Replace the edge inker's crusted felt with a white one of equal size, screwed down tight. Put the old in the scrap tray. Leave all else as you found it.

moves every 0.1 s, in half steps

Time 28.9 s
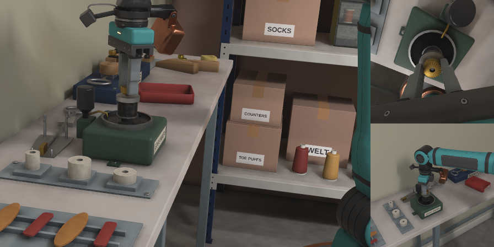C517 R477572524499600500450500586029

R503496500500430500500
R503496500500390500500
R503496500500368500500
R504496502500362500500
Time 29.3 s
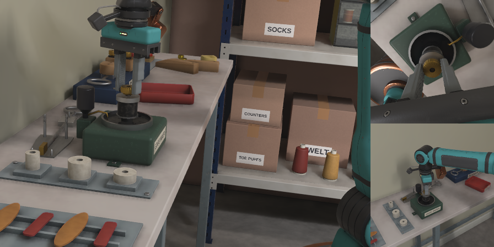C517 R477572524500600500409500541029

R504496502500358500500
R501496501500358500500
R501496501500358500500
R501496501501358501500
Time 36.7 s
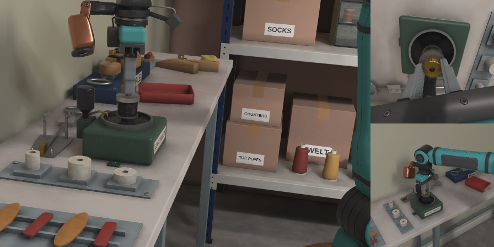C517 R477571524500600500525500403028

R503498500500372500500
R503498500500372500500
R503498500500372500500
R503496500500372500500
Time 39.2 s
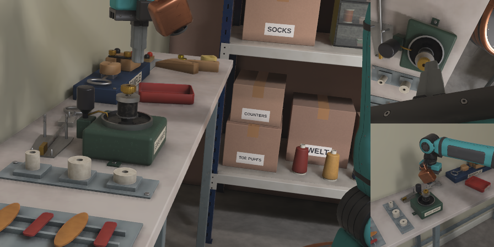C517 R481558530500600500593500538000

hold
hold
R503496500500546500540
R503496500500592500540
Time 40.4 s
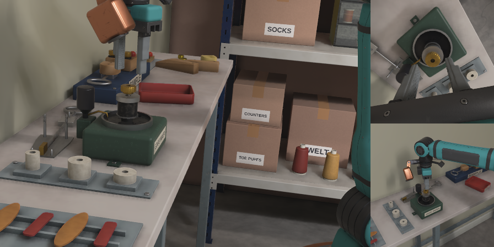C517 R477562524500600500582500442044

R501554499499520501500
R503542500
R503524500
R503510500500500500500
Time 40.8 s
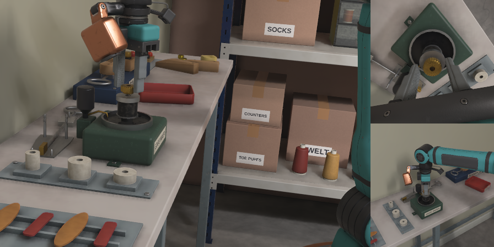C517 R477571524500600500576500435044

hold
R503498500500500500460
R503498500500500500460
R503496500500500500462
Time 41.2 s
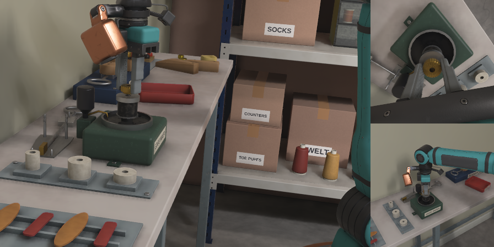C517 R477571524500600500576500435029

hold
R503496500500492500500
R503496500500454500500
R503496500500410500500
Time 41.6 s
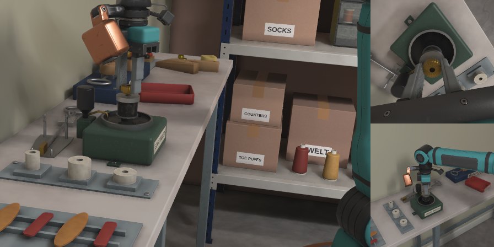C517 R477571524500600500581500441029

R503494500500376500500
R503492500500364500500
R503492500500358500500
R503490500500366500500
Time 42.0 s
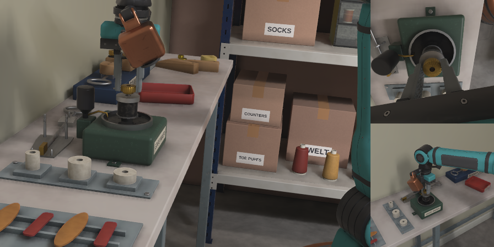C517 R477571524500600500600500501030

R503492500500404500500
hold
hold
R501496501500496500500
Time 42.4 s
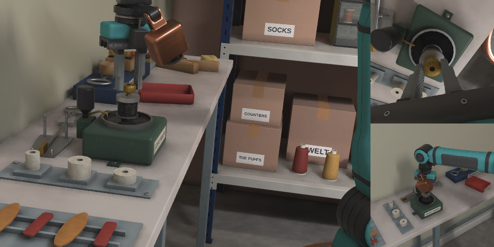C517 R477570524500600500586500551029

hold
hold
hold
R504484499
R504468499
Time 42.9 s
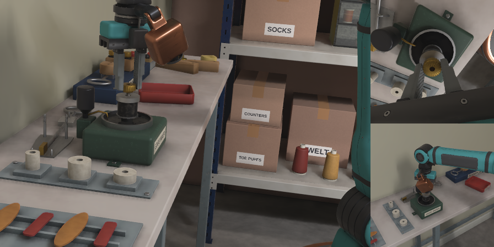C517 R477570524500600500586500551029

R504456499
R504452502
R505450506500508500500
R509450513500516500500
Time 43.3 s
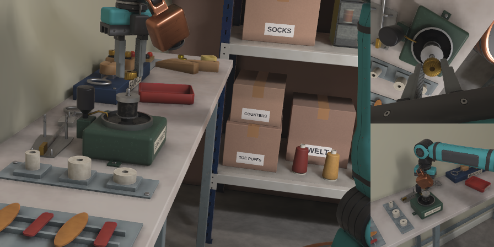C517 R477563524500600500586500551029

R520460530500528500500
R531476551500536500500
R537498564500542500500
R540514569500544500500
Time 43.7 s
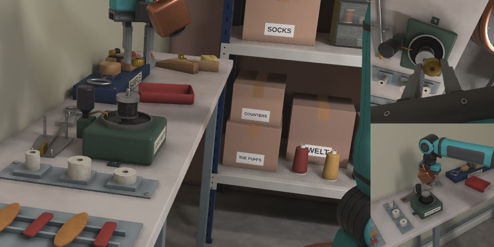C517 R481558529500600500593500536029

R537530566500546500500
R537536564500546500500
R536544562500546500500
R536546559501546501500
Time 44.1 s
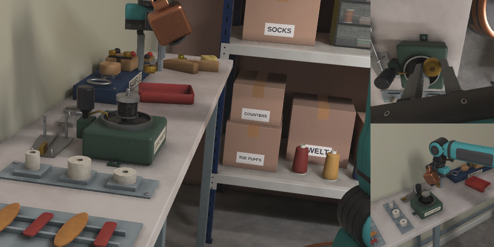C517 R487564541500600499600500507029

R533552556501544501500
R532554552501544501500
R528558548500544500500
R527562543500546500500
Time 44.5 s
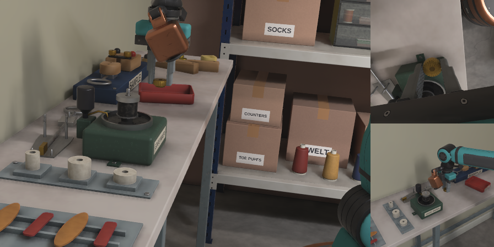C517 R493574550500600500598500480029

R524566540500546500500
R523570536500546500500
R519574529500544500500
R513574523500544500500
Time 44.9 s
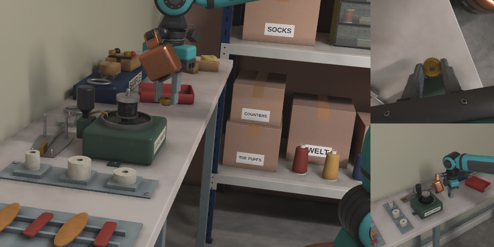C517 R496586557500600500589500454029

R511572515500538500500
R508568509500530500500
R505556506501520501500
R503542503
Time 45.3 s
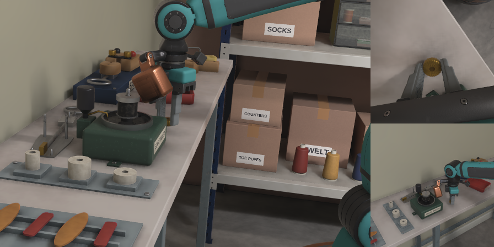C517 R497599559500600500579500438029

R503524500
R503510500
hold
hold
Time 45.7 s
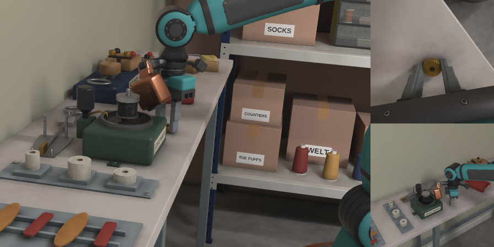C517 R497602559500600500577500437029

R503502500499500499515
hold
hold
hold
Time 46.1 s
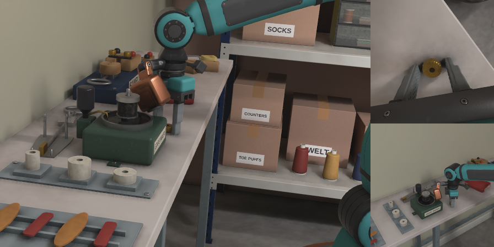C517 R497602559500600500577500437044

R503484500
R503464500500500503500
R500442497494506508500
R496426490488514517500
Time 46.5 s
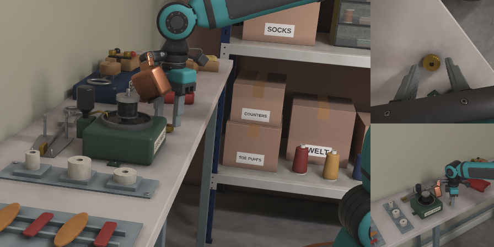C517 R497596558498600498576500435044

R492420477482522525500
R490420466479526530500
R487424454478528532500
R485430446478528532500
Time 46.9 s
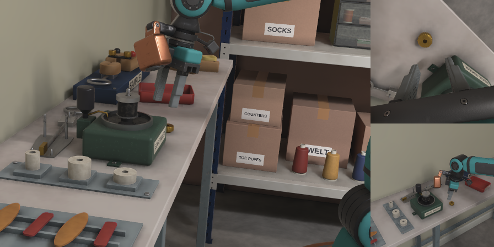C517 R495583552480597489565504424044

R481436438478528532518
R480442431478528532500
R477448428476528533500
R476454424476526533500
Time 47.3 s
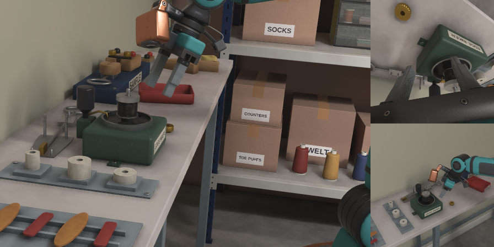C517 R491574541460590482551505414062

R472462423476526533500
R466470422476528533500
R457482428479526530500
R450498440482522528500
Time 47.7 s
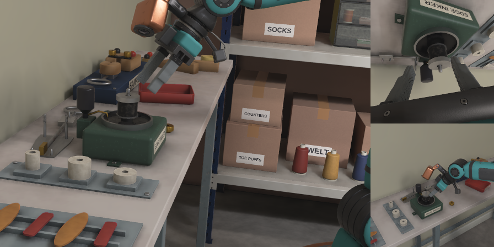C517 R484570528441578479535502407062

R446514454487516521500
R453522470
R467520482
R483510491
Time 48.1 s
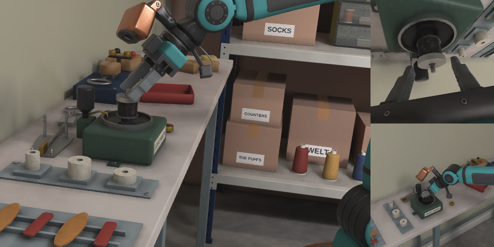C517 R476573523435573479530500405062

hold
hold
R503496500500500500460
R503498500500500500460
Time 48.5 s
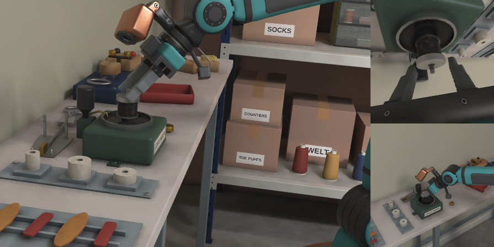C517 R475573523435573479530500405046

R503498500500500500460
R503498500500500500490
R503498500500500500490
R503498500500500500490
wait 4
R501478501
R501458501
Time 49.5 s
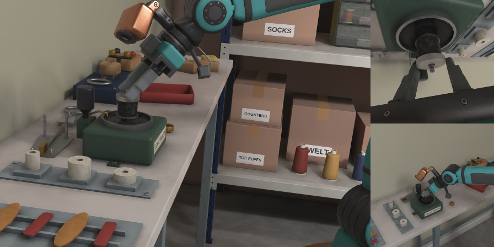C517 R475573523435573479530500405046

R504440502
R504432502
R501426504
R500428511500504500500
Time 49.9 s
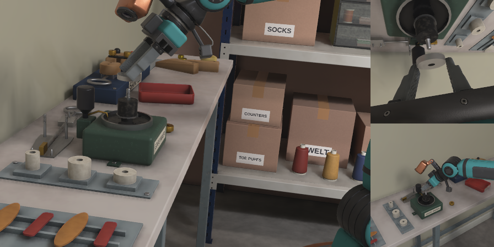C517 R475561524435573479530500405046

R496446534500506500500
R489474559499510501500
R486514584499512501500
R481548600501514501500
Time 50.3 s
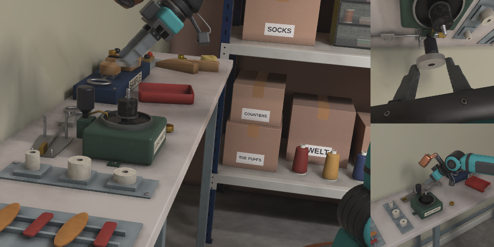C517 R473558534434573482525499403046

R482574604501516501500
R481588603501516501500
R484598597500516500500
R484604591501516499500
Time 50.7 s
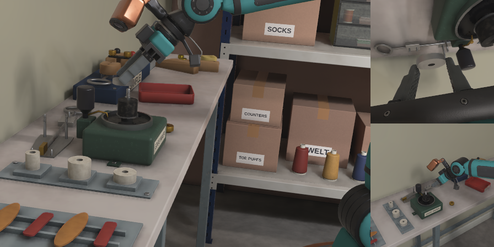C517 R470574551432573488516499401046

R487608583501516499500
R489610573501516501500
R492602554501514501500
R497588532501510501500
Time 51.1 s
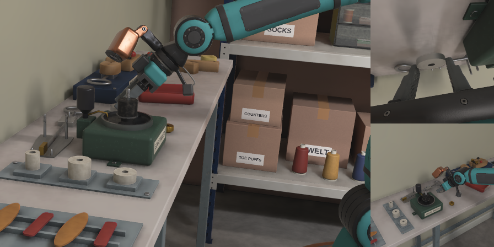C517 R468592562432573495508500400046

R501568516500506500500
R503548506
R503526503
R503510500
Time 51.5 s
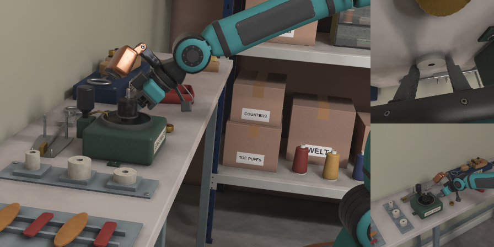C517 R468600564431573496506500400046

hold
hold
R503500500501500499516
hold
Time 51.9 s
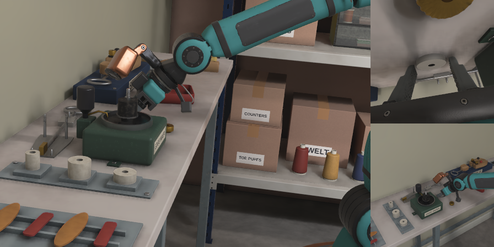C517 R468601564432573496506500400062

hold
R501496499
R501492499
R501476499
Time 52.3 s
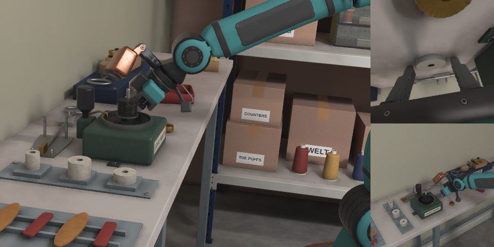C517 R468600563432573496506500400062

R503454500
R507426493499496501500
R516404485499490501500
R531392466500486500500
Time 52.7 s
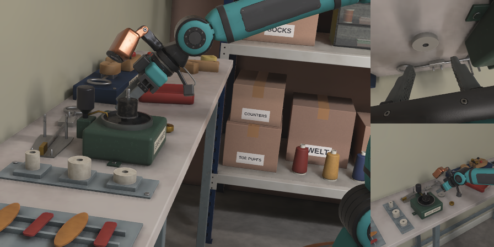C517 R469588562432573494509500400062

R543394446500484500500
R556406426500484500500
R563422412500484500494
R566444398500484500500
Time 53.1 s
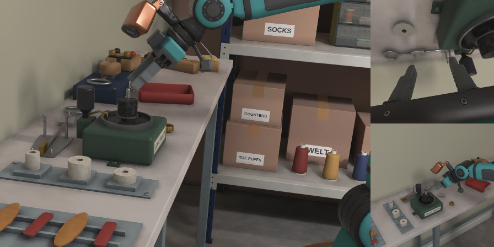C517 R478573549433573488518500402056

R559466387500484500500
R539492384499484499500
R517514389499484499500
R483534409499486499500
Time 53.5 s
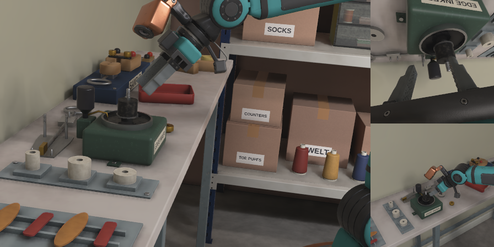C517 R483572530434573482527500404056

R458542435499490501500
R452540460499494501500
R460530477
R476516489
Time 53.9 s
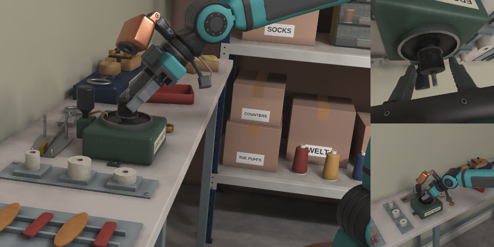C517 R476579523435573480530500405056

hold
hold
R503496500500500500460
R503496500500500500460
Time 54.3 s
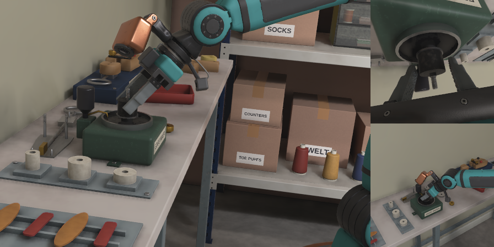C517 R475579523435573479530500405043

R503498500500500500460
R503498500500500500490
R503498500500500500490
R503498500500500500490
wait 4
R503478500
R503460500
R503438500
